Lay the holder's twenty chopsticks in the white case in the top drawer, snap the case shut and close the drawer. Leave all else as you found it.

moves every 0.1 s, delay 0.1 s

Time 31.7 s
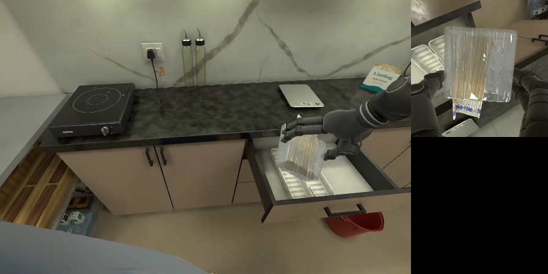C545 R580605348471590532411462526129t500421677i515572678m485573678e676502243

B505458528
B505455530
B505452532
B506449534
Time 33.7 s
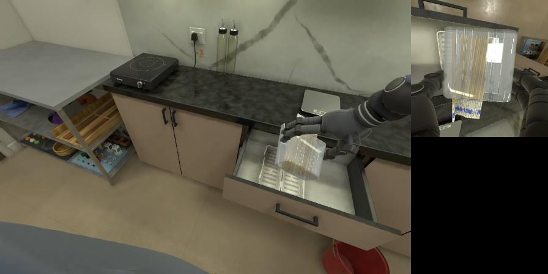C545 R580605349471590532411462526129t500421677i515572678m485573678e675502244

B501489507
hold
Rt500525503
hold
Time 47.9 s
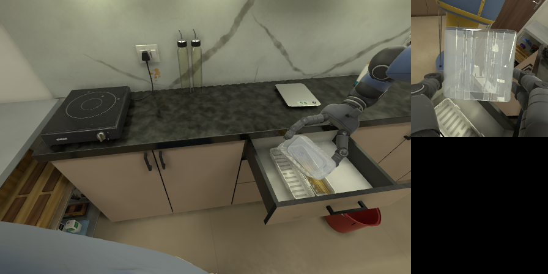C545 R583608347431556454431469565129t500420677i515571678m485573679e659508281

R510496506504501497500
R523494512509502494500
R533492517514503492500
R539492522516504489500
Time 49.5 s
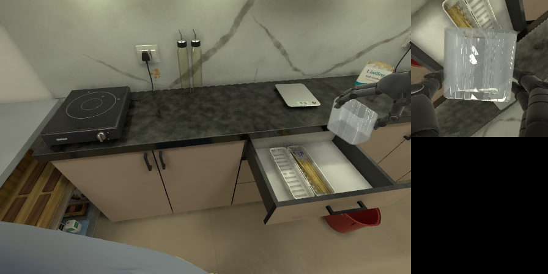C545 R641599386481592534417467545129t500420677i515571678m485573679e669492250

R529494526518504484500e508510492
R526495526518504484500e507512495
R526496526518504483500e511524497
R527496526517504483500e513531499
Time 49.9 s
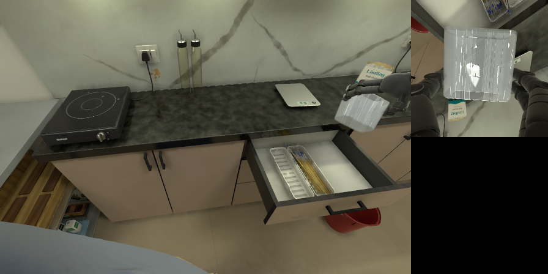C545 R655597399504582558413475542129t500420677i515571678m485573679e672497247

R526496526517505483500e508525505
R523497527517505483500e504520510
R520497528517505482500e501518515
R520498529517506482500e503529518
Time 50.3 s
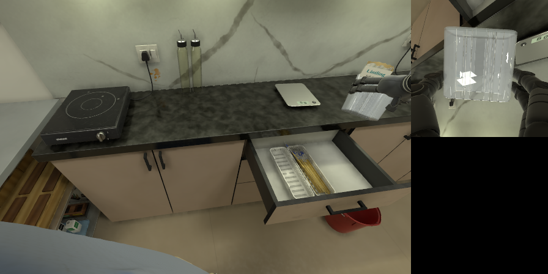C545 R668596411526562574411487543129t500420677i515571678m485573679e675506249

R520499529516507483500e505540520
R521500529515508483500e499534527
R518501531515509483500e490526538
R515500533515511483500e487532543
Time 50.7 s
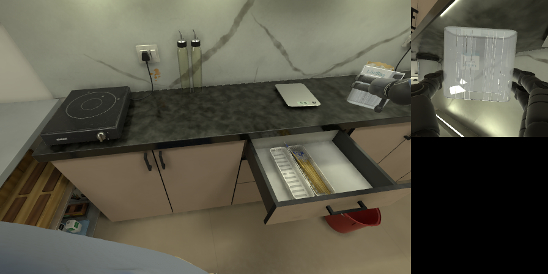C545 R679595425547535581413499550129t500420677i515571678m485573679e675517258

R514501533514513484500e483537548
R513504533512515485500e474535557
R510506534510517488500
R507506534508519491500
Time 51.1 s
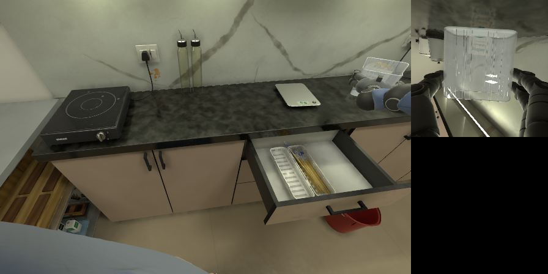C545 R687595440566507574425507566129t500420677i515571678m485573679e667530278

R504506530506521495500
R502507526504523499500
R500509521502523503500
R499510517501522506500
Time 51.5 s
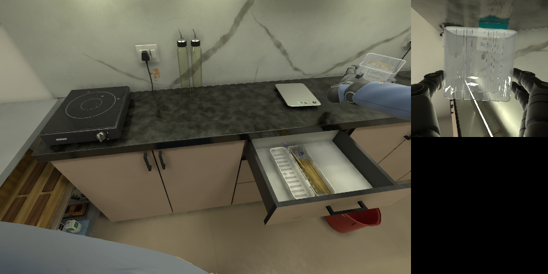C545 R692597453586496551450505586129t500420677i515571678m485573679e652552300

R499511513501519506500
R497513510501516506500
R496515506500511504500
R496517505500506502500
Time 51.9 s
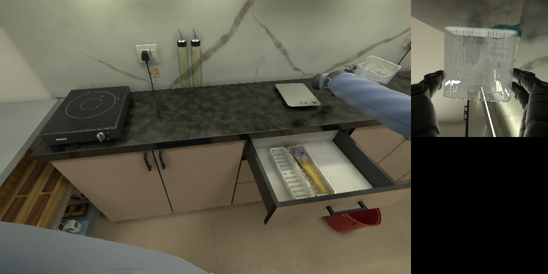C545 R693602458597505524476501597129t500420677i515571678m485573679e631569316

R498515503
R497510502
R497506501
R497503500
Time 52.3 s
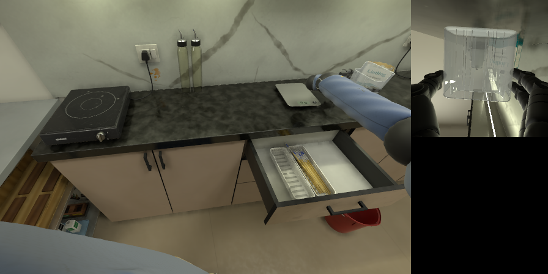C545 R693609460598506518482500598129t500420677i515571678m485573679e621573322

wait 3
Rt500519503i500486502m500485502
Rt500506501i500495501m500495501
Rt500499500i500501500m500501500
Rt500498500i500502500m500502500
Rt500497500i500503500m500503500
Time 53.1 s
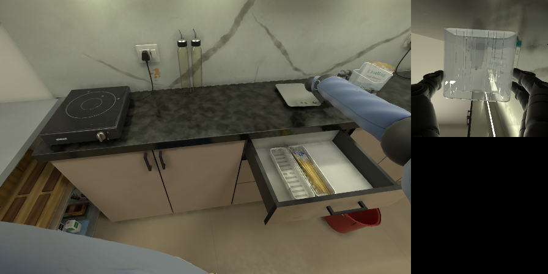C545 R692610461598506519481500598132t500419677i515573678m485574679e620574322

Rt500497500i500504500m500504500
Rt500495500i500512500m500510500
Rt500495500
hold
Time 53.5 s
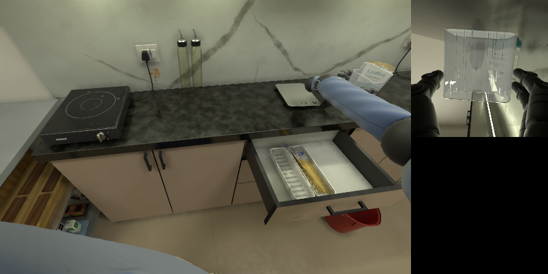C545 R692610461598506519481500598146t500414677i515581679m485582679e620574322

Rt500499500m500502500
Ri500501500
hold
R497498499
R490496498
R482494496
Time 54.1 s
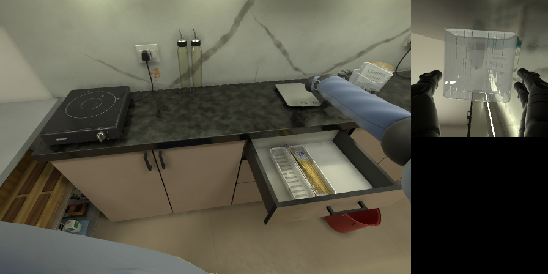C545 R692610461598506519481500598152t500412677i515587678m485586679e621574322

R474491495
R470488495
R471486495
R475486495
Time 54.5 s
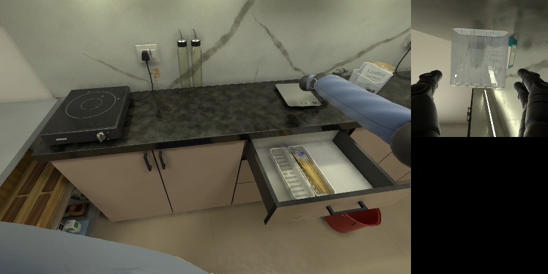C545 R682607459598506519481500598152t500412677i515587678m485586679e625573320

R481490497
R487493498
hold
hold
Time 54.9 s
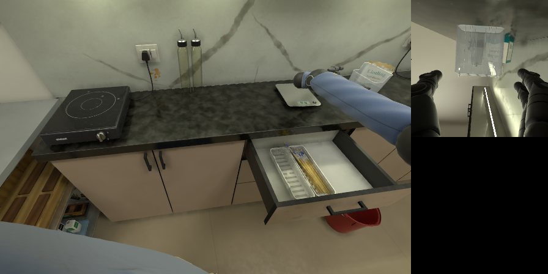C545 R674603457598507519481500598152t500412677i515587678m485586679e627573319

R498498500
hold
hold
hold
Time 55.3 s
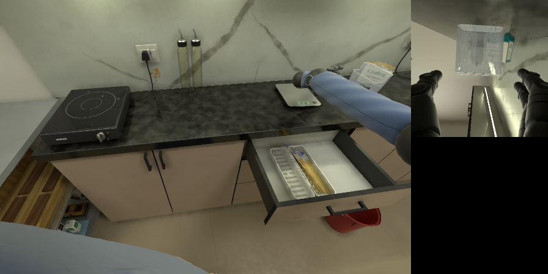C545 R674603457598506519481500598152t500412677i515587678m485586679e626573319

R498498499
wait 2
R495496497499495499500t500504500i500496500m500497500
R490493494498489498500t500512500i500488500m500489500
R488490489497485498500t500512500
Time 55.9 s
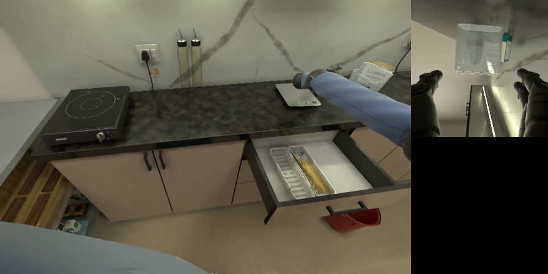C546 R672602456597506524476502597148t500414677i515584678m485584679e629572317

R485489486495482497500t500510499i500489499m500490499
R483490482495480497500t500506499i500489499m500490499
R482491478495480498500t500505500i500489500m500490500
R481493473494480499500t500505500i500488500m500489500
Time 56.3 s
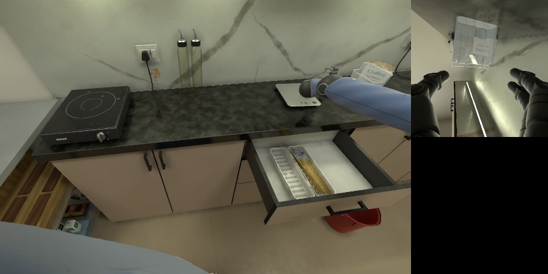C545 R665599450587504549450509586120t500427676i515569678m485570678e648562303

R480494470493479500500t500507500i500487500m500488500e536459459
R479495465492480501500t500508500i500488500m500489500e531456458
R478497462491481502500t500508500i500488500m500489500
R478501459490481504500t500509500i500488500m500488500
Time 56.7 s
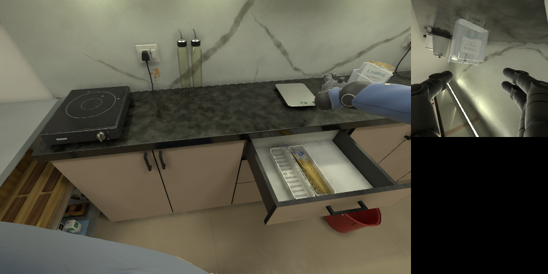C545 R655597436568510572427518566099t500435676i515555678m485557678e664544286

R478504456489482505500t500509500i500488500m500488500
R478507455488483505500t500509500i500488500m500488500e524480449
R478510456487484505500t500509500i500488500m500488500e520484453
R478513457486485506500t500509500i500488500m500488500e517488457
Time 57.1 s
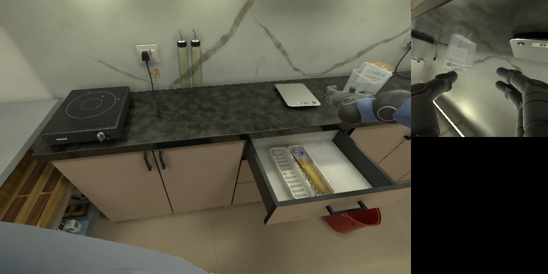C545 R646601418546527584412521542075t500445677i515541678m485543678e675532265

R479516457485487506500t500512500i500488500m500488500e514492461
R480519458484488506500t500512500i500488500m500487500e511494467
R480522460482489507500t500512500i500488500m500487500e507492475
R481525462481491507500t500512500i500495500m500493500e504492483
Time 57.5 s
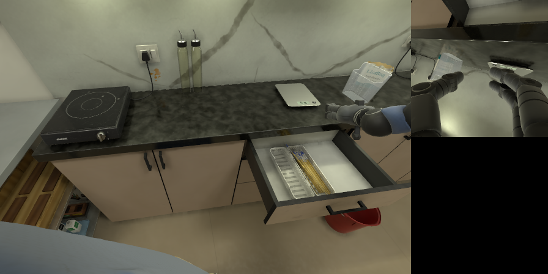C545 R636610399527548583404521519047t500458677i515527678m485529678e681527249

R482528464481492506500t500512500i500495500m500494500e501492491
R482531467480492506500t500512500m500496500e498490499
R483533469479493506500t500505500i500499500m500499500e497493505
R484534473478494505500t500505498i500494498m500494498e495496514
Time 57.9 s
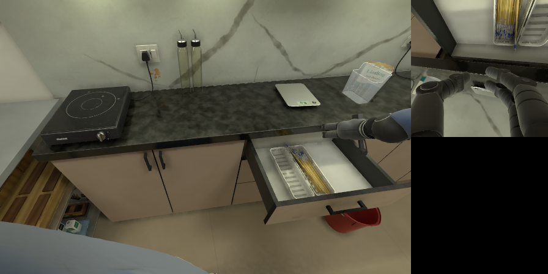C545 R628624383512571569401515502027t500472677i515521678m485522678e682523244

R485536475478494505500t500503500i500499500m500499500e493498520
R486537478478495505500t500504499i500497499m500496499e491499525
R487538480478496504500t500509498i500495499m500494498
R487536484480496503500t500501501i500502501m500501501
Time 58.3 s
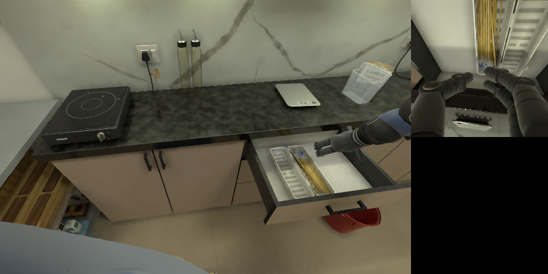C545 R623641372502590544401507490020t500476676i515519677m485519678e679522252

R489531488482496503500t500501500i500499500m500499500
R493522491487498502500t500498502i500504501m500505501
R496512494492499501500
R497505496
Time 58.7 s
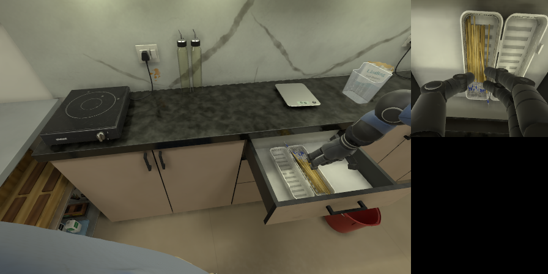C545 R619654366497597523401501485018t500478676i515519678m485519678e674525263

Re497499505
R499499500499500500500
hold
hold
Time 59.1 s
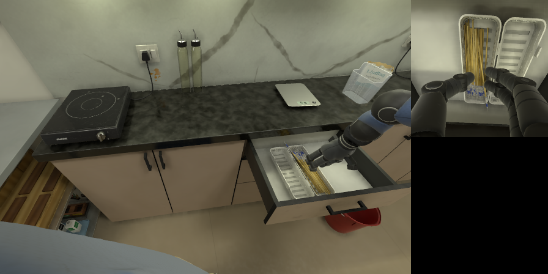C545 R619655366497598520401500485020t500478677i515520678m485521678e674525266

hold
hold
R497500502501507503500t500494500i500506500m500506500
R495501504501515506500
R495503505501522509500e507515492
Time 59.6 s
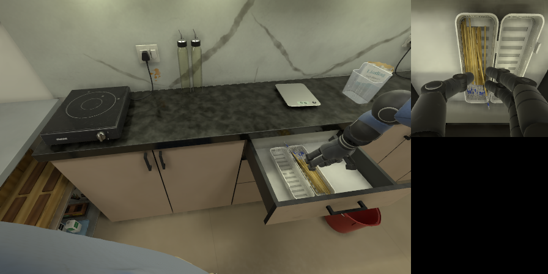C545 R618655366495598521400497492024t500476677i515522678m485523678e674526265

R494502506502527512500e509519488
R493503506502529513500i500501500e511524485
R493504507503530513500e509525487
R493504507503530513500
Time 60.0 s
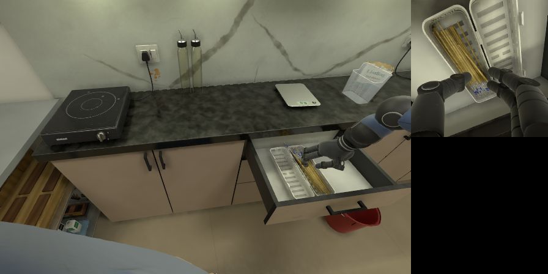C545 R615657370488596527408479533031t500472677i515526678m485527678e677534261

R492503507503530513500
R492504506502530513500
R493504506502529513500e506523488
R493503506503526512500e505519489
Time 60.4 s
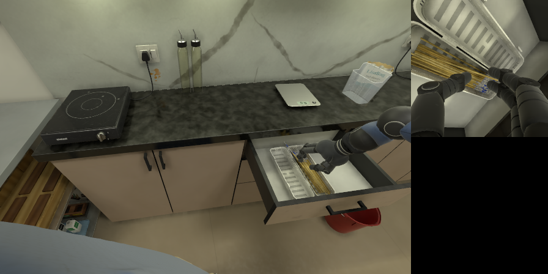C545 R612659373484592536438462569032t500472677i515526678m485527678e680544256

R494502505503523510500
R495501503502517507500
R496500502501510504500
hold
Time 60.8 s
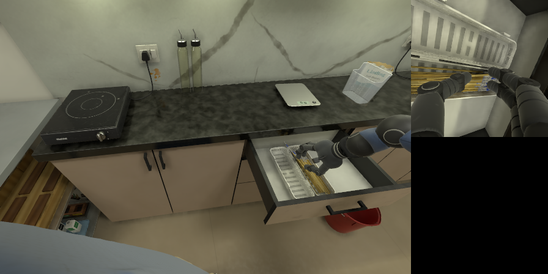C545 R610660375484589543467454582032t500472677i515526678m485527678e682551253

hold
R499498500500500500500
hold
hold
R499503500
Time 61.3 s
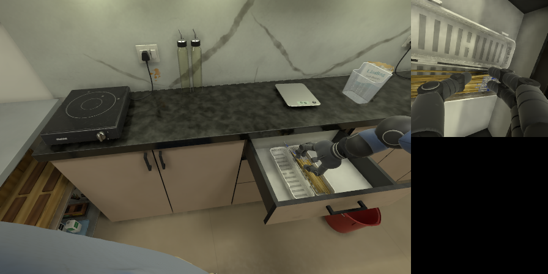C545 R610660375484589544470453583032t500472677i515526678m485527678e682552253

R499508500
R499511499
R499511499
R499509500
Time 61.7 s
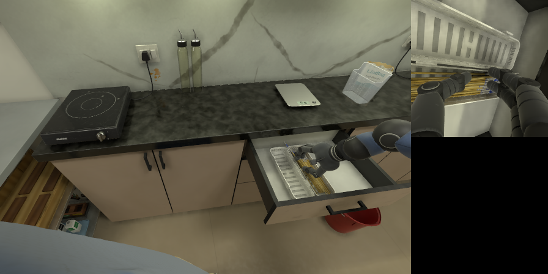C545 R610664375484589544469454583032t500472677i515526678m485527678e682554253

R499507500
R501504500
R502501500
R503499501
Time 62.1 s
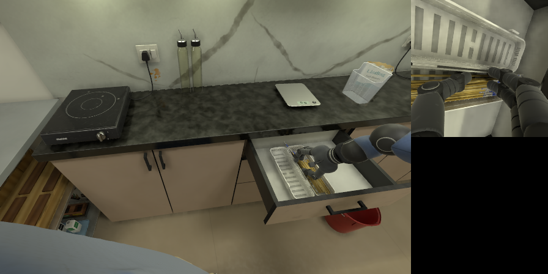C545 R611667376484589544469453583032t500472677i515526678m485527678e682556253

R503499501e501500498
R503499501e501497499
R503498501e501500498
R502499501e501503498
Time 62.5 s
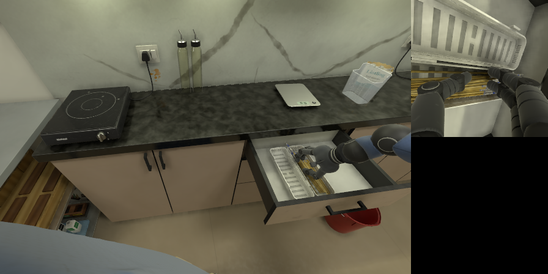C545 R613668376484588544469453583032t500472677i515526678m485527678e682555253

R501498501e500500500
R500499500
hold
hold
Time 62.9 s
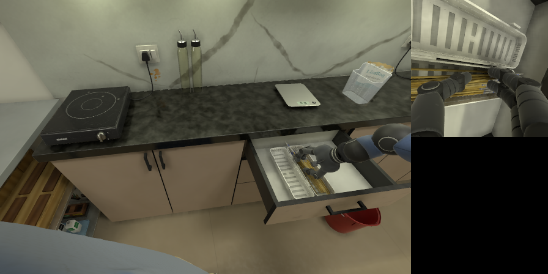C545 R613668376484588544469453583032t500472677i515526678m485527678e682556253

hold
hold
hold
hold
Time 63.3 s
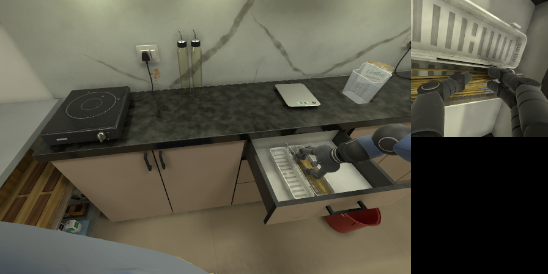C545 R613668376484588544469453583032t500472677i515526678m485527678e682556253

hold
hold
hold
hold
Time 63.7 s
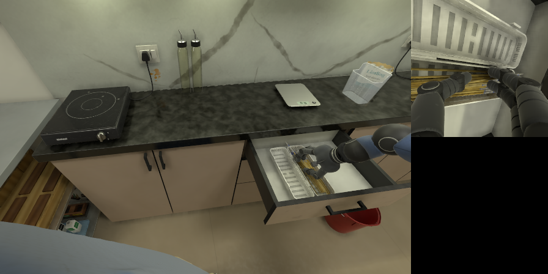C545 R613668376484588544469453583032t500472677i515526678m485527678e682556253

hold
hold
hold
hold
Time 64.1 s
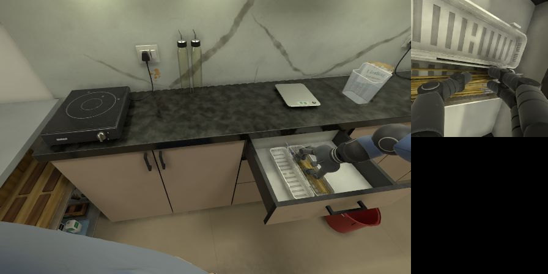C545 R613668376484588544469453583032t500472677i515526678m485527678e682556253

hold
hold
hold
hold
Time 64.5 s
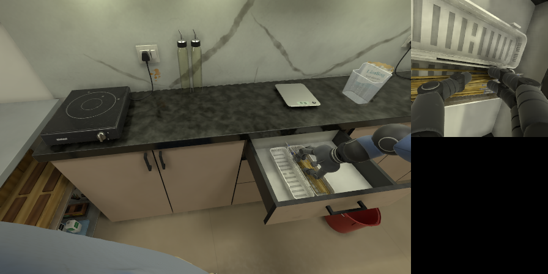C545 R613668376484588544469453583032t500472677i515526678m485527678e682556253

hold
hold
hold
hold
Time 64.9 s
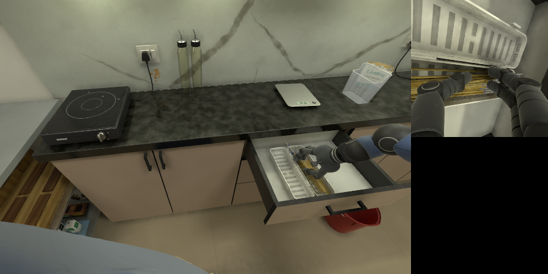C545 R613668376484588544469453583032t500472677i515526678m485527678e682556253

hold
hold
R497498504502500500500t500505500i500495500m500496500
R496498508504500501500
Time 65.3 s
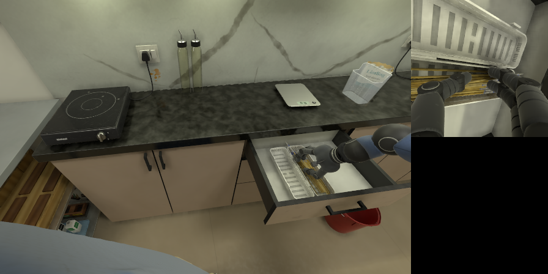C545 R613668377484588544469453583032t500472677i515526678m485527678e682556253

R494499511504500502500t500505500m500496500
R493499513505500502500t500501500i500499500m500499500
R493499514506500502500t500504498i500498499m500497499
R494498514506500502500t500501500i500499500m500498500
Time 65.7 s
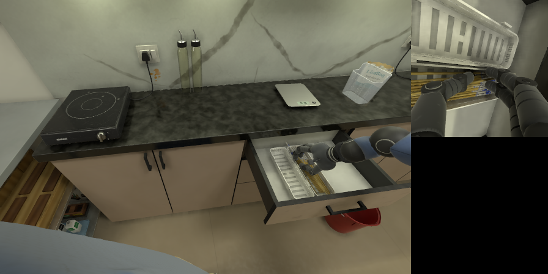C545 R611668382482585550471447580022t500477677i515522678m485523678e682559253

R495498512505500501500t500503499m500499500
R497499509503500501500t500504499i500497499m500498499
R500498507t500506498i500495499m500496499
R503498504501500500500t500498501i500500501m500499501
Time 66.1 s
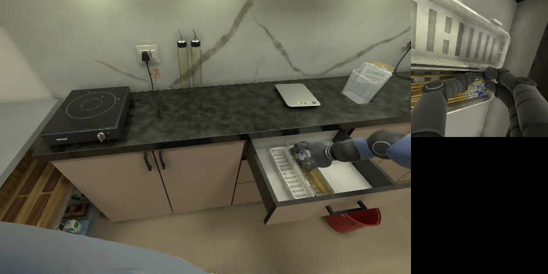C545 R610668387480581554472442576017t500481675i515520677m485521677e681562253

R504498502i500502501
R505498501e501499498
R503497500e502497497
R502495498
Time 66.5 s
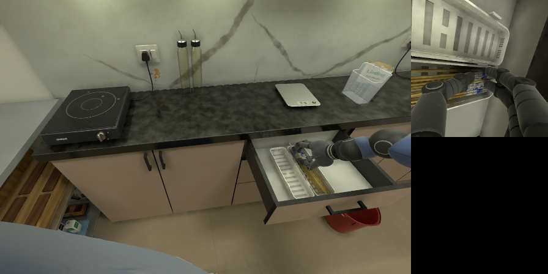C545 R612667388480581555472441576019t500479677i515520678m485520678e681562253

R500491495500499499500
R500488494500497498500
R500488494499492496500
R501490496498486493500
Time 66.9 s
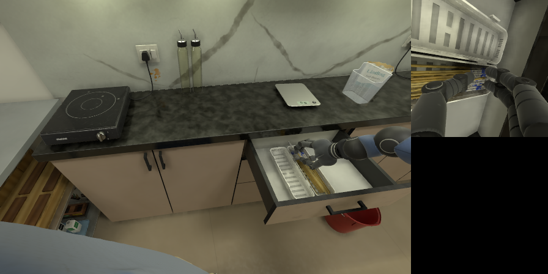C545 R612663386480581554468442575019t500479677i515521678m485520678e682559251

R502492498498478489500e497479514
R502494499497472485500e493474520
R502495501497470484500e489474526
R501497501496469484500e486474530
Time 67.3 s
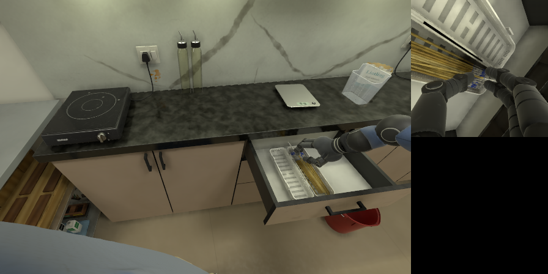C545 R613662385478587544434453558020t500479677i515521678m485520678e681551256

R502496501496469484500
R502493501497469483500
R501496500496469483500e480472533
R501496501496470483500e478470533
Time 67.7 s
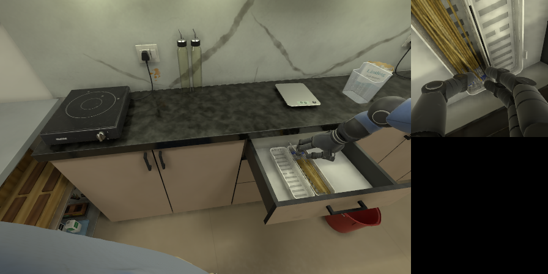C545 R615660385482594530405475520020t500479677i515521678m485520678e675538267

R501496501497472485500e478474530
R500497500497475487500
R500497499498482490500
R500498499499489493500
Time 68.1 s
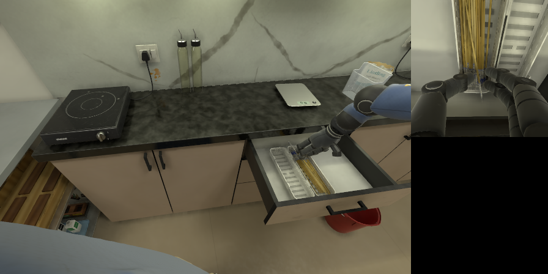C545 R616660385492597521402496481020t500479677i515521678m485520678e666527279

hold
R498498500499499499500
hold
hold
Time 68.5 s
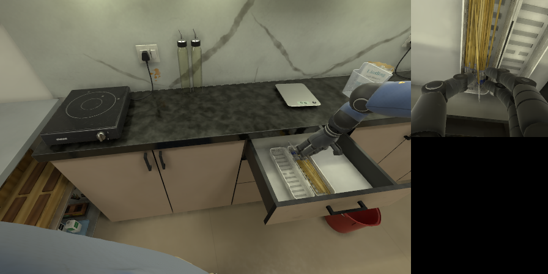C545 R616659385495598520403500474020t500479677i515521678m485520678e663524282

hold
hold
R499503503501500498500
R498507507501500497500
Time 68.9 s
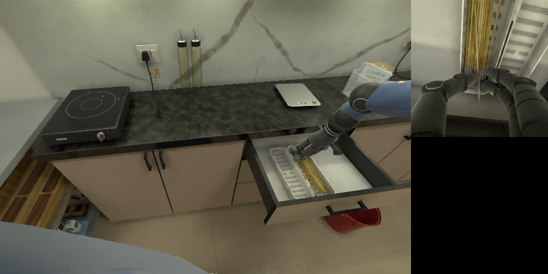C545 R616659385495598520403500474020t500479677i515521678m485520678e663524282

R497511509501500497500
R497512510501500496500
R497511508501500497500
R497510506501500498500
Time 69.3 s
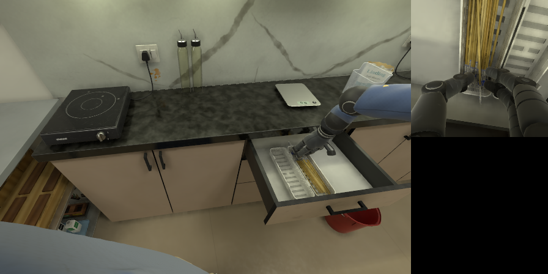C545 R616665389500598521404505474020t500479677i515521678m485520678e660527287

R498508504
R498506502
R499503501
R499502501e497501504
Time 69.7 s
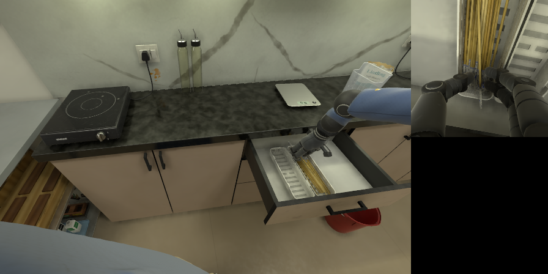C545 R615669391501598522404507474019t500479677i515519677m485520678e659530290

R498502501e497501504
R498501500i500503501e499503502
Re500504501
Ri500504502
